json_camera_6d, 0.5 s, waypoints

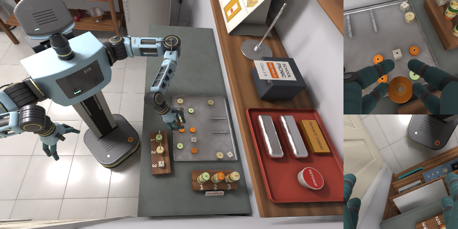R -460 119 755, -9 48 87, 41 -78 47, 112, tips 19 -66 131, 19 66 131, -19 66 131, -19 -66 131. L 44 51 924, 56 54 63, -26 83 -49, 16, tips 19 16 130, 19 -16 130, -19 -24 131, -19 24 131. Base. Camera 1027, 8 -48 -87
{"right": {"position": [-0.460, 0.119, 0.755], "rotation": [-0.908, -0.398, 0.130, 0.410, -0.781, 0.472], "gripper": 0.112, "thumb": [0.019, -0.066, 0.131], "index": [0.019, 0.066, 0.131], "middle": [-0.019, 0.066, 0.131], "ring": [-0.019, -0.066, 0.131]}, "left": {"position": [0.044, 0.051, 0.924], "rotation": [0.790, -0.106, -0.604, -0.259, 0.835, -0.486], "gripper": 0.016, "thumb": [0.019, 0.016, 0.130], "index": [0.019, -0.016, 0.130], "middle": [-0.019, -0.024, 0.131], "ring": [-0.019, 0.024, 0.131]}, "base": [0.000, 0.000, 0.000]}

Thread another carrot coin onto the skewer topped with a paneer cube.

{"right": {"position": [-0.461, 0.120, 0.755], "rotation": [-0.908, -0.397, 0.132, 0.410, -0.783, 0.467], "gripper": 0.112, "thumb": [0.019, -0.066, 0.131], "index": [0.019, 0.066, 0.131], "middle": [-0.019, 0.066, 0.131], "ring": [-0.019, -0.066, 0.131]}, "left": {"position": [-0.040, 0.147, 0.853], "rotation": [0.805, -0.178, -0.566, -0.158, 0.855, -0.493], "gripper": 0.015, "thumb": [0.019, 0.016, 0.130], "index": [0.019, -0.015, 0.129], "middle": [-0.019, -0.017, 0.129], "ring": [-0.019, 0.017, 0.129]}, "base": [0.000, 0.000, 0.000]}
